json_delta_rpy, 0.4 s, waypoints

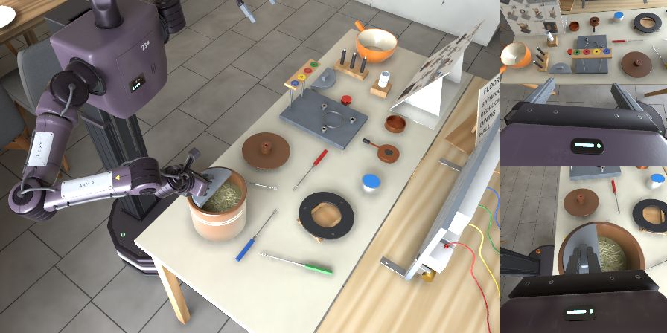R 444 -129 998, 6 70 -71, 100 -8 1, 14. L 264 523 1169, 68 2 -73, -14 -98 -15, 110. Base. Camera 931 -695 1987, -32 53 -78, 86 51 0

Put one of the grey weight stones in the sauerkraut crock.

{"right": {"position": {"x": 0.1, "y": -1.1, "z": -30.6}, "grip": 0.00}, "left": {"position": {"x": -0.2, "y": 0.2, "z": 0.0}, "rotation": {"roll": 0.0, "pitch": -0.1, "yaw": 0.0}}, "base": {"forward": 0.1, "left": 0.1, "turn_left": 0.0}}
